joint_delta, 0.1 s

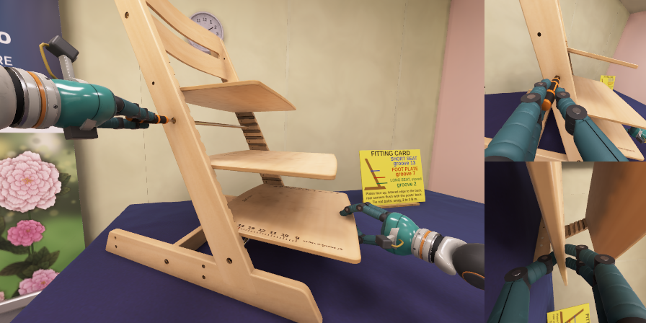R joints 47 52 -59 55 46 33 27, 685 -325 151, 90 45 2, -1 -2 100, 3, tips 0 -16 145, 12 5 145, -12 5 145. L joints 104 73 -109 123 154 50 49, 579 135 399, 91 -42 0, -42 -89 16, 6, tips 0 -9 149, 12 -31 158, -12 -33 158. Torso joints 484. Base. Head -4 8. Camera 200 -7 362, 99 -7 -13, -7 -100 0

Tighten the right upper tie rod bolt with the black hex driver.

R501499499498499500502497t500530483i500478487m500477487 L507488486491495513452494t500448450i500561478m500563479
